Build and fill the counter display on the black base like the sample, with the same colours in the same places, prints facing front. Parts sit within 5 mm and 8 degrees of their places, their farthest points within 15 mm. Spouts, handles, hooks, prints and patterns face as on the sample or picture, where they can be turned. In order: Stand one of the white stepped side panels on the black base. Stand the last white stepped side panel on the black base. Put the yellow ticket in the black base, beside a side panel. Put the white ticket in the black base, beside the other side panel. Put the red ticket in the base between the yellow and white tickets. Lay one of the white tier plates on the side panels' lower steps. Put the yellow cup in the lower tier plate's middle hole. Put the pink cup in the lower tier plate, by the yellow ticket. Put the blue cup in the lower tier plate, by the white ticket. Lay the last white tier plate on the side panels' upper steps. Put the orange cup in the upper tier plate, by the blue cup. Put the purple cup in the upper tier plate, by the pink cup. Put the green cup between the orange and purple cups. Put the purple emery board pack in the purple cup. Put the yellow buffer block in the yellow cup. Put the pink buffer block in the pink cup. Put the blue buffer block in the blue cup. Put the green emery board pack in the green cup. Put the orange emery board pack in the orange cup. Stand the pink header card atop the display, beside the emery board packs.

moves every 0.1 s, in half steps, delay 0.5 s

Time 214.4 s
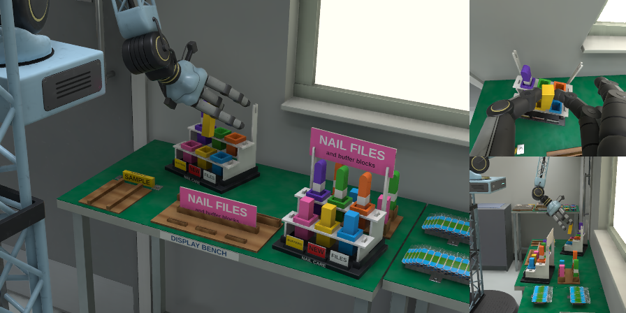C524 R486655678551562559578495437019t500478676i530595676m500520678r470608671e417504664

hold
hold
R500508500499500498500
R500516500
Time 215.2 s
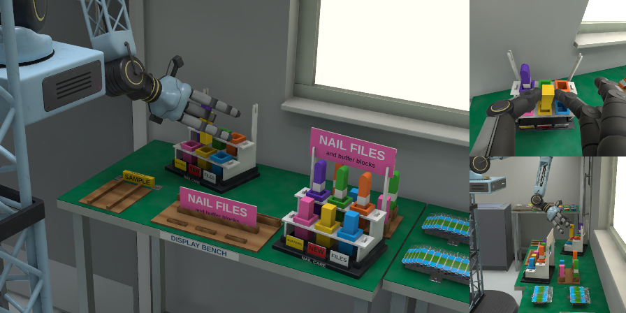C524 R484662680564553556568495427019t500478676i530595676m500520678r470608671e407517670

R500540500e495546513
R500544500e500550513
R499538498e502542510
R501526497
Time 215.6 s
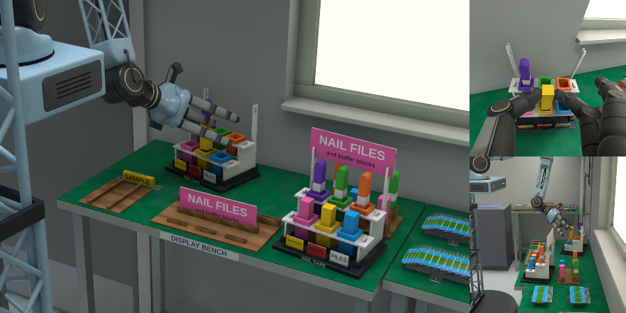C524 R484666680564552556568495427019t500478676i530595676m500520678r470608671e408522672

R500512500
hold
hold
hold
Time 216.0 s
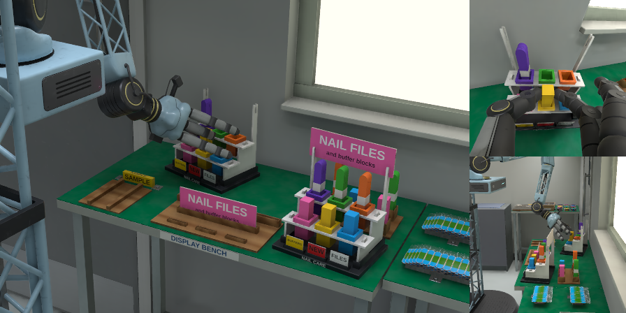C524 R484675680564552556568495427019t500478676i530595676m500520678r470608671e408532674

R499500498t500504499m500494498
R500502500t500499500m500499500
R500502500m500501500
Rt500499500
Rt500499500m500501500
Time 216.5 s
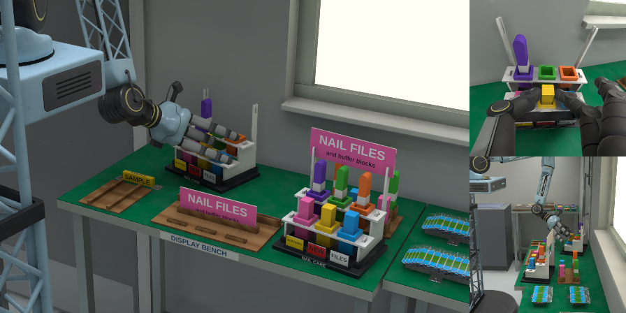C524 R484676680564552556568495427019t500478676i530595676m500520678r470608671e408533675

Rt500499500m500501500
Rt500496500m500503500
R500498500
R500484500i500507497r500504497
R504464498t500499500i500518490r500507495
R516444493t500497500i500520488m500503500
R533434485i500518488r500512490e520436482
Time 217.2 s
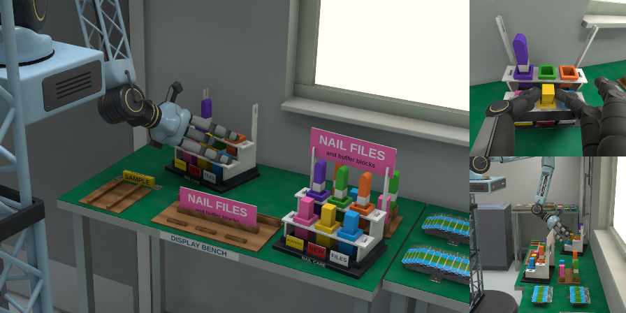C524 R484677680564552556568495427024t500475676i530595676m500523678r470608671e408534675

R559444475492500506500i500513490e546430475
R582460467483500512500i500509493r500506495e573424467
R587476465477498517500i500506495r500505496e590420457
R581486465472498521500e593418449
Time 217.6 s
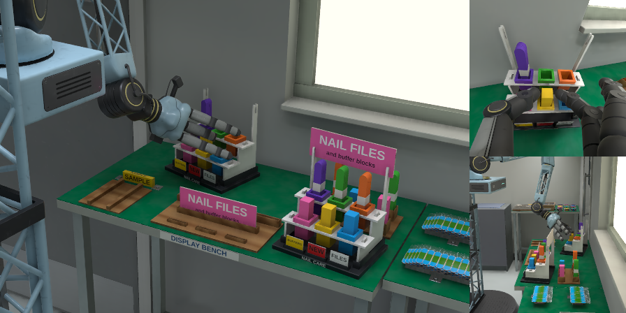C524 R485670679564552556568495427029t500473676i530610668m500525678r470612668e409526673

R575488466469498523500r500505496e590420442
R574490464469498523500r500505496e589424435
R575490462469498523500r500505496e593432429
R572490461469498523500r500505495e589442429
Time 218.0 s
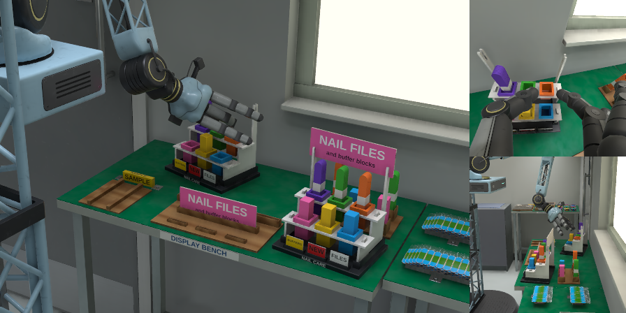C524 R500661673560563550569493428034t500470676i530623658m500527678r470616665e423511666

R561492466472498521500r500504496e582454434
R549494471477498517500r500504496e580466435
R544496476480498514500
R539498476482498513500
